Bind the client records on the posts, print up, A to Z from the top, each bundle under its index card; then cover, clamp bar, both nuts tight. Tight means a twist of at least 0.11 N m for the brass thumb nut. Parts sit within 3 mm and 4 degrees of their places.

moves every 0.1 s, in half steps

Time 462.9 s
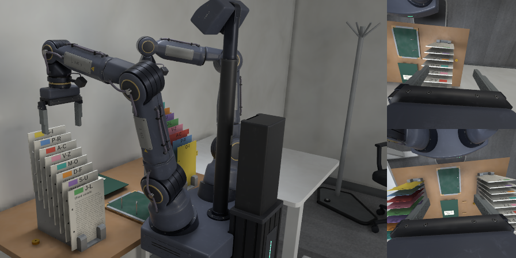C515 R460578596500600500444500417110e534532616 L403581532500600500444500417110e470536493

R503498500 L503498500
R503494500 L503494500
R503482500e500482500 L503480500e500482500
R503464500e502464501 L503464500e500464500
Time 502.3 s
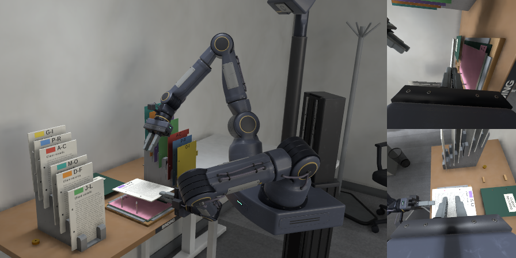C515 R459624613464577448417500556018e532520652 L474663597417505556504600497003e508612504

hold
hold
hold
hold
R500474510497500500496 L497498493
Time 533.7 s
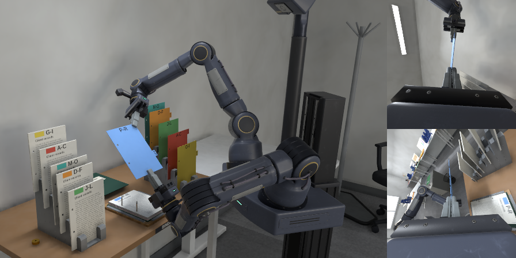C515 R446598608501550413441571540000e512528649 L464630577442429539441570540000e511617500

hold
hold
hold
hold
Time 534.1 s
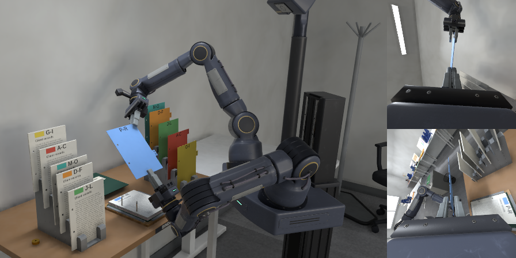C515 R446598608502550413441571540014e512528649 L464630577442429539441570540000e511617500

hold
R503488520 L510508497498500499500
R503468558502500501500 L519526494495500494500
R509474563509500509500 L523536499490500486500
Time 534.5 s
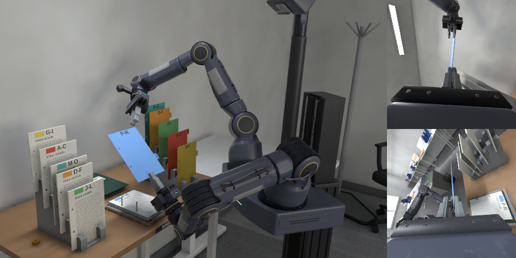C515 R446594616501551414441570541014e513528650 L466634577439432541444574538000e511618499

R518508530519498518500 L518536513485500477500
R523536499524496525500 L511534523479500470500
R524546487526496529500 L508534523479500468500
R524546487526498529500 L509536526479500468500
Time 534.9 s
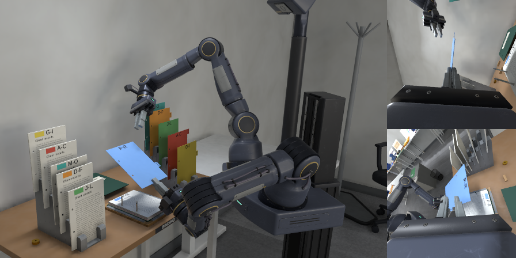C515 R450602616492564424428549549014e520524651 L468642582426454549462589526000e512616496

R523546489527498527500 L510538527478502469500
R523546489527498527500 L514542529478502469500
R523544489527498527500 L515544530478500469500
R523544489529498528500 L518550537479500468500
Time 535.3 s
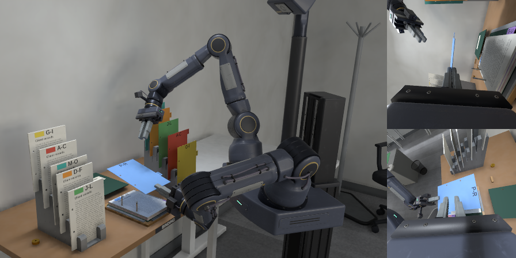C515 R454612614478575438420523556014e529521651 L470652588419481555484598510000e511612497

R521542491527498527500 L521558542479500468500
R519536491523498523500 L521556542481500472500
R515528493517498517500 L517544532485500480500
R511516495512498511500 L512528521491500489500
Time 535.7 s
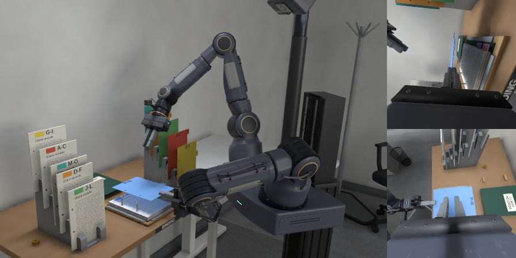C515 R457619613468579449417503556014e533519651 L474662596417502556502600499000e508612503

R507506497
hold
L501498498500500500500
hold
hold
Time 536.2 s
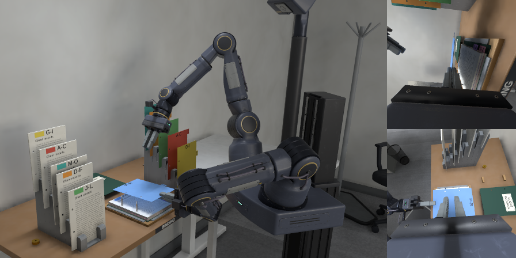C515 R458620613466580450417500556014e534519651 L474663597417505556504600497000e508612505

R486494482499500502504 L497498493
R466488466498500503500 L493498485
R449486451496500502500 L488500482
R440482440495500504500 L488500482
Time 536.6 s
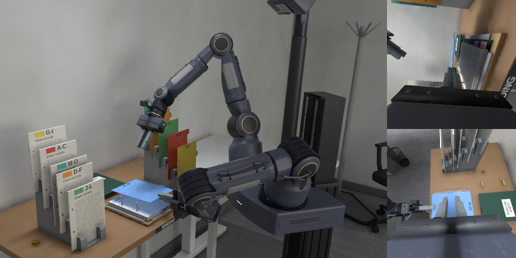C515 R453619608466579449417500556018e528520649 L473663595417505556504600497000e508611503

R434480434495500504500 L492500484500498500500
R435480436495500504500 L495500489
R435482439495502504500 L499500494
R436482438495502504500 L501502496
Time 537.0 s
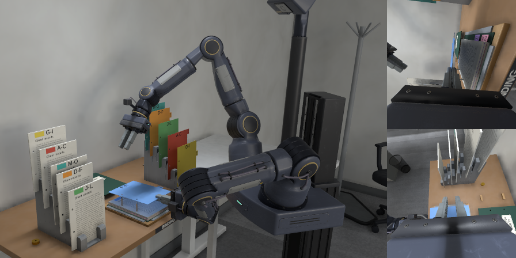C515 R438615594464576446417500556018e518523641 L471664592417505555504600497000e508610502

R435480436494500505500 L501506498
R435480436492500504500 L501508498
R435482436493500503500 L503508500
R438482439495500504500 L503508500
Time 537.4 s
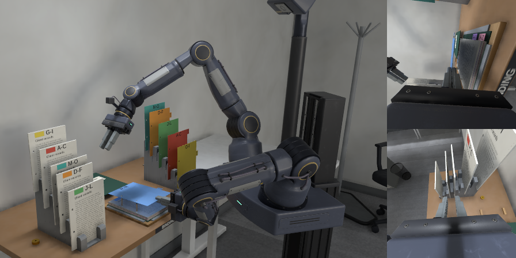C515 R423612580463573443417502556018e508528633 L471665592417505555504600497000e509612502

R452484454 L503508500
R467488467498500503500
R483492483 L502502501
hold
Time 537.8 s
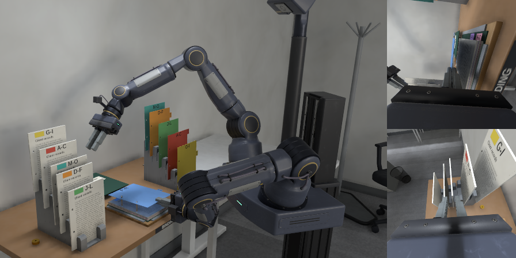C515 R413609571462571441417501556018e503532627 L471667592417505555504600497000e509613502

hold
R504498501
R503500500
R499508492 L501504498
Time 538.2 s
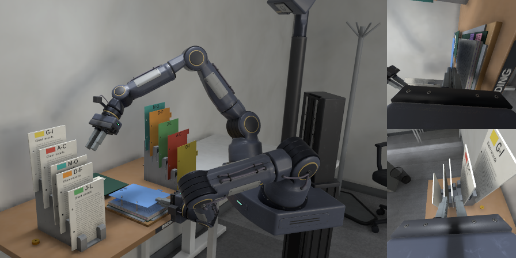C515 R413609571461571441417501556018e503532627 L471667592417505555504600497000e509613502

R492516484 L501512498
R487526476 L503522500
R487530474499502502500 L503524500
R489526477 L503520500
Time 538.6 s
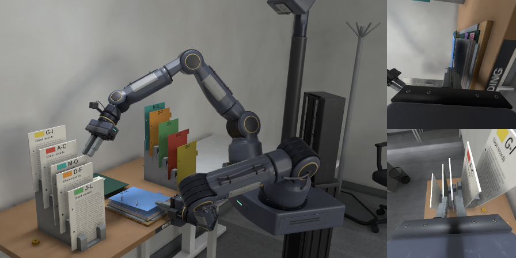C515 R410615566461571441417501556018e499535624 L471671592417505555504600497000e509616503

R492516484 L501514498
R497508490
hold
hold
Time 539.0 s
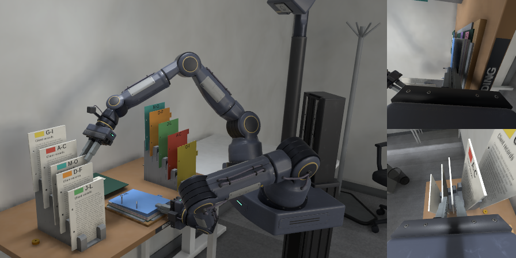C515 R409617564461571441417501556018e497537623 L471673592417505555504600497000e509617504

R504498501500500500482 L502498501500500500514
L502498501500500500507
hold
hold
hold
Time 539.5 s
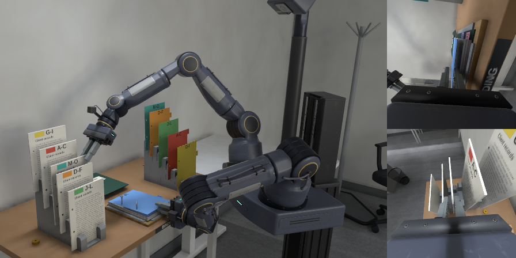C515 R409617564461571441417501556014e497537623 L471673592417505555504600497011e509617504

hold
R503496500 L503500500
R503482500 L513498499
R505466503 L524496497
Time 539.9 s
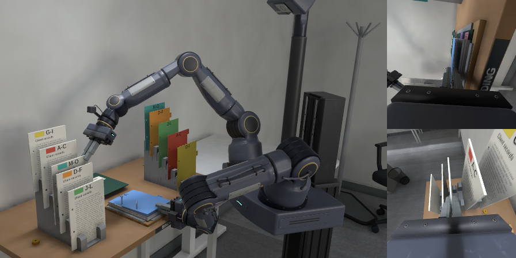C515 R409616564461571441418501557003e497537623 L472673592417505555504600497004e509617504

R518454520 L535496496502500501500
R532456545 L538492495502500504500
R548472566 L528474495508500513500
R558490581 L515456493515500523514
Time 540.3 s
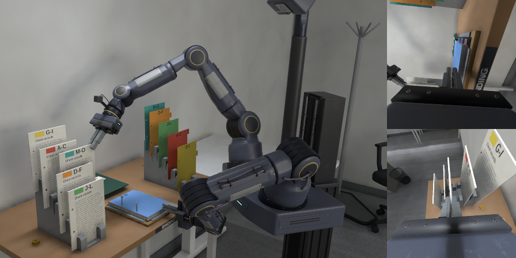C515 R415608573460571441418501557003e505530629 L478671591417500555500600500004e510619503

R561498587 L506448492519500528500
R560498585 L500448490519500528500
R563498584498498496500 L498446486521500530500
R562496581495498494500 L496446482521500530500
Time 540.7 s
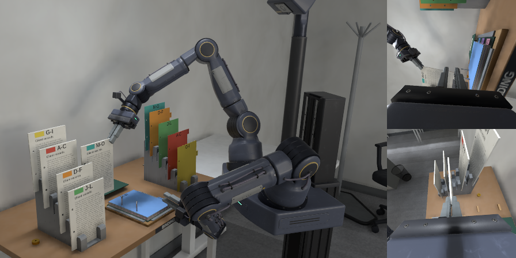C515 R428608591461571441417502556003e515525642 L478660589419475554479597514018e511622502

R554492566489500485500 L492448477519500528500
R542486545483500476500 L488448472519500528500
R533484526480500469500 L483446466521500530500
R524482517479500468500 L479446460521500530500
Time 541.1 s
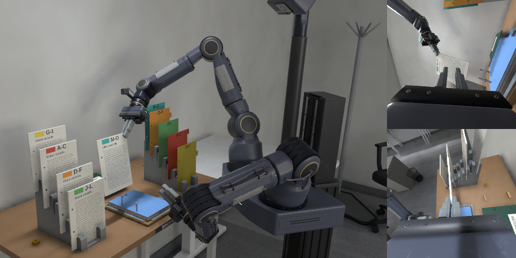C515 R437606602472569433419521555003e520524647 L475649583427451548460587528018e512622500

R522482511479500470500 L477448459519500528500
R522480511479500470500 L477452459519500528500
R522480511479500470500 L483460466515500523500
R522480511478500469500 L490472476510500517500
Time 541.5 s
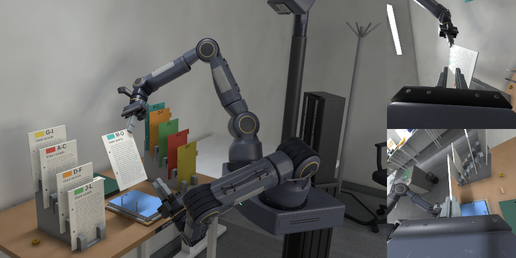C515 R442602605488563423427547550003e516526649 L470639575439432541444573538018e513621498

R521480512478500472500 L497486488
R519480511480500473500
R517484507485500477500
R512490504489500485500
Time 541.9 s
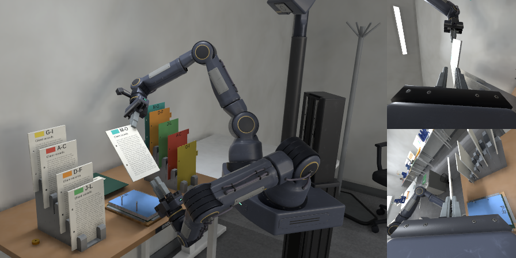C515 R445599607499553415438566542003e513528650 L470637573441429540441571540018e513621498

R508494503493500493500 L503498500502500501500
hold
hold
hold
L495490504
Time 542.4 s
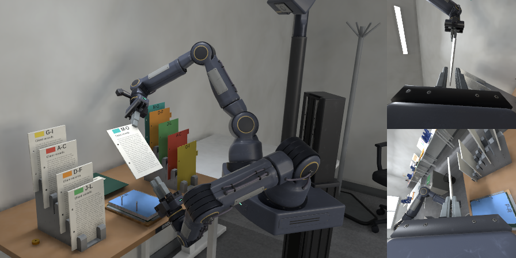C515 R446598608501550413441571540003e512529651 L470637574442429539441570540018e513621498

L487482511
L482474514
L480472515497500500500
L482476514
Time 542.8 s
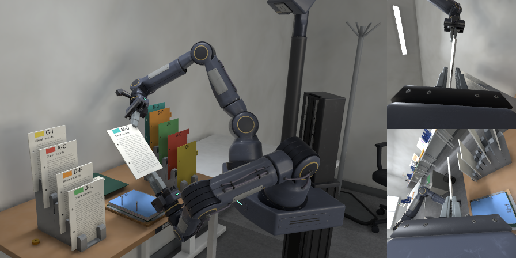C515 R446598608501550413441571540003e512529651 L466633576442429539441570540018e511618499

L489482509
L495490504
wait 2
L503498500500500500482
hold
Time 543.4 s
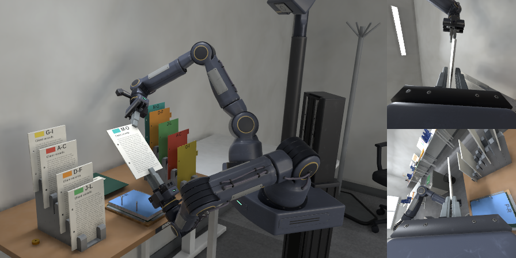C515 R446598608501550413441571540003e512529651 L464630578442429540441571539018e511617500

hold
hold
hold
hold
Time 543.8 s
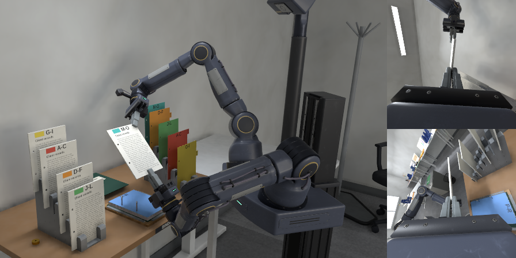C515 R446598608501550413441571540003e512529651 L464630578442429540441571539003e511617500

R501498498500500500515
hold
hold
hold
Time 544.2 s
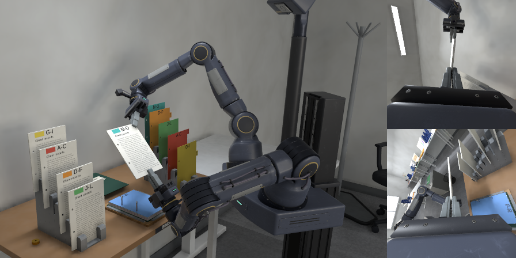C515 R446598608502550413442571540010e512529650 L464630578442429540441571539003e511617500

hold
hold
R504494505 L504500498
R505478538502500501500 L513516495498500496500
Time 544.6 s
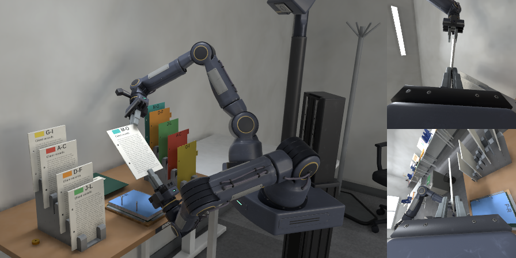C515 R446597609502550413442571540018e512529651 L464631578441430540442571539003e511617500

R507466566504500505500 L523532495494500491500
R514492549512498514500 L522536503488500482500
R521530515521498522500 L513536516483500473500e499480492
R525550493525498527500 L508534523479500470500
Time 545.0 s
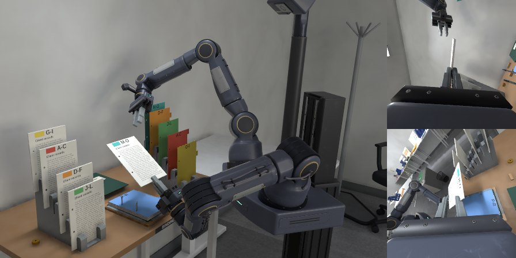C515 R448599618495559419433558546018e517526652 L467639580431445547455584531003e511616498

R524552490524498529500 L510534524479500470500
R524552490526498529500 L511534525478500469500
R525552489526498529500 L512536528479500468500
R524550490526498529500 L514540529480500469500
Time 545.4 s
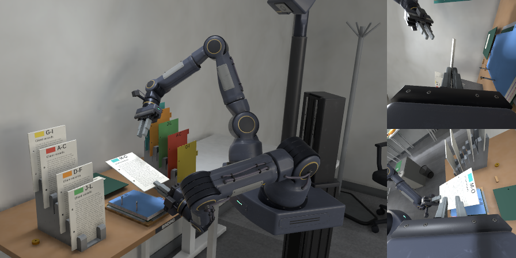C515 R453611616483570431422533553018e525522652 L469647586420471553476596516003e510611497

R524550490526498529500 L516546533480500469500
R524548490526498529500 L518554540478500469500
R521548491525498527500 L522560545479500470500
R517538493518500523500 L521552540485502477500
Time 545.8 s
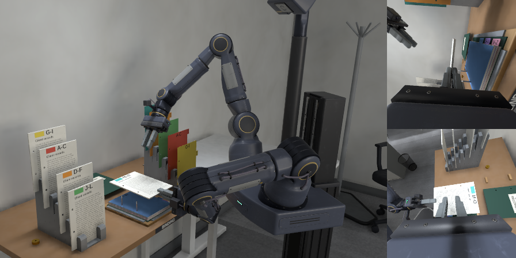C515 R457620614470576443418510556018e531520653 L472658593417495556496600502003e508610502

R513526495514500515500 L516536526490502483500
R508512499509500509500 L509516511494500491500
L505504503
hold
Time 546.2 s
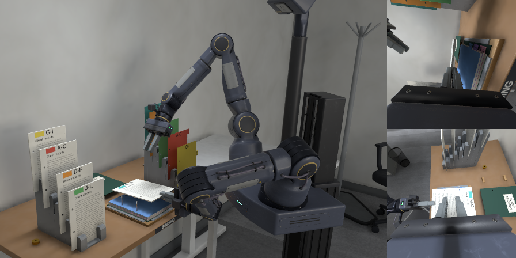C515 R458624614464577448417500556018e532520653 L474663597417506556505600497003e507611505

hold
hold
R501472508497500500496 L497498493
R498444520 L492498487
R495420531494500501500 L490496483
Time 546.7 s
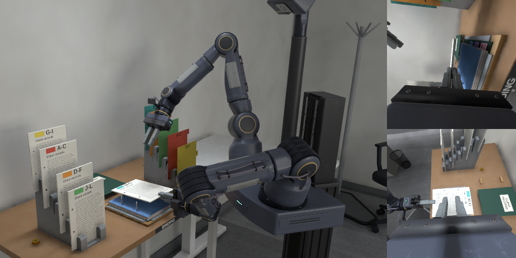C515 R458618616464576447417500556018e536519654 L473663596417506556505600497003e507610505

R492408536493500503506 L490496483
R490402537493500503500 L493498485
R491400540493500503500 L495500489500498500500
R488406551492500501500 L497500493
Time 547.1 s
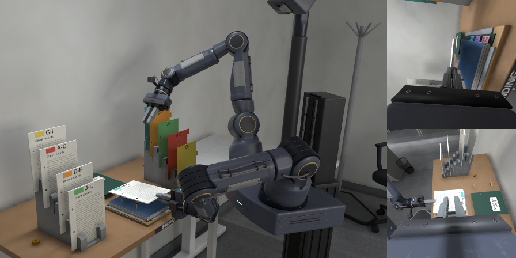C515 R455595625462573442417502556014e547518656 L471663593417506555505600497003e508609503

R485420563 L500500497
R480444579496500502500 L501504498
R478468593 L501508498
R475486600 L501510498
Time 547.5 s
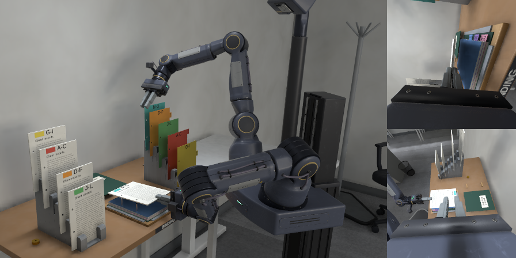C515 R451585644462571441417503556014e545518655 L471665592417506555505600497003e508609503

R477496601 L503510500
R485500604 L503506500
R496500605500500500500 L503502500
R517500600
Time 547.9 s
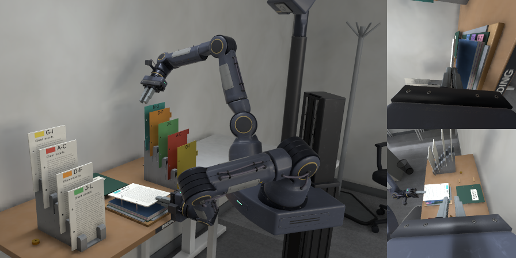C515 R448585667462571440417503556014e532521656 L471666593417506555505600497003e508611503

R538500596
R553498592 L501498498
R561498590 L501498498
R563498587
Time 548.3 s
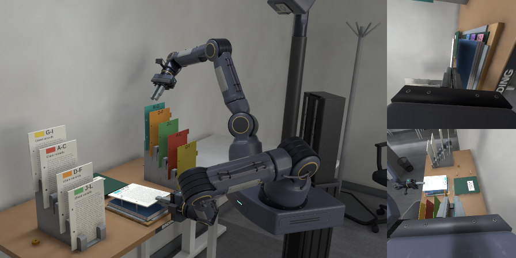C515 R457585684462571440417503556014e528524661 L471666592417506555505600497003e508611503

R563498584
R550498565
R535500544
R519500521
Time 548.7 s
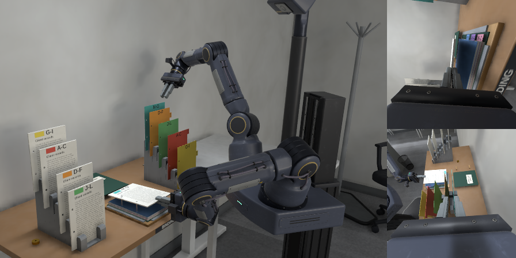C515 R468585700462571440417503556014e525528666 L471666592417506555505600497003e508611503

hold
hold
hold
hold
R503508500 L503504500
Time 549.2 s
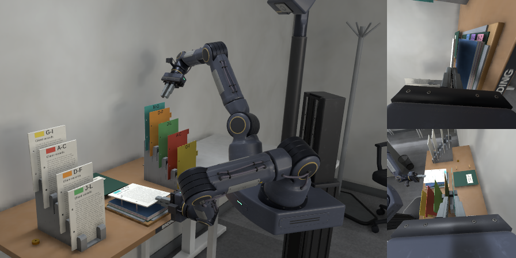C515 R468585700462571440417503556014e525529666 L471666592417506555505600497003e508611503

R503522500 L503512500
R501534498 L503520500
R501538498 L503522500
R502532501 L501518498
